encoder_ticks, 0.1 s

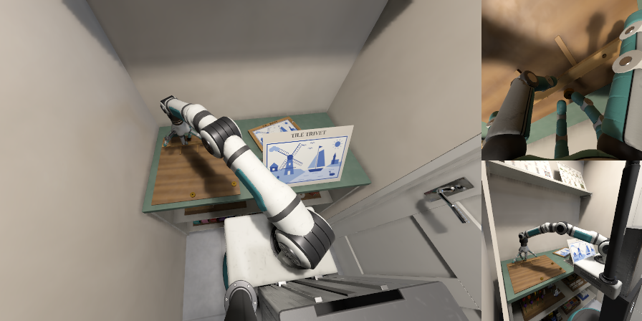R joints -34 66 45 -2 66 35, 685 412 59, 7 0 -100, 100 0 7, 36, tips 0 -26 146, 113 -37 129, 15 21 146, -15 21 146, -112 -36 129. Torso joints 644. Base. Head -8 56. Camera 14 180 777, 55 -8 -83, -13 -99 0
1660,2797,2559,2021,2793,2445,36,0,-26,146,113,-37,129,15,21,146,-15,21,146,-112,-36,129,644,0,0,2048,1960,2685

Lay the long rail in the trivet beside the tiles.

1666,2803,2581,2021,2767,2440,37,0,-26,146,113,-36,129,15,21,146,-16,22,146,-112,-37,129,644,0,0,2048,1959,2685
